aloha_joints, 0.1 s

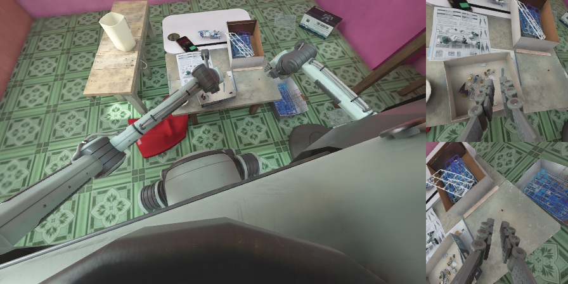R joints -6 47 -5 109 22 -62 88, 554 -430 136, 61 -18 -77, -74 -47 -48, 14. L joints 38 4 -69 88 7 -65 78, 577 -179 140, 61 -35 -71, -8 -92 39, 12. Torso joints 27. Camera 121 -17 628, 34 -11 -93, -31 -95 0
[0.659, 0.067, -1.197, 1.539, 0.122, -1.127, 1.356, 0.11, -0.100, 0.824, -0.079, 1.905, 0.392, -1.076, 1.527, 0.12, 0.027]

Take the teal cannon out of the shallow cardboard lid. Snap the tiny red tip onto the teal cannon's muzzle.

[0.749, -0.076, -1.336, 1.275, 0.058, -1.084, 1.236, 0.10, 0.109, 0.860, -0.308, 1.754, 0.355, -1.117, 1.288, 0.12, 0.026]
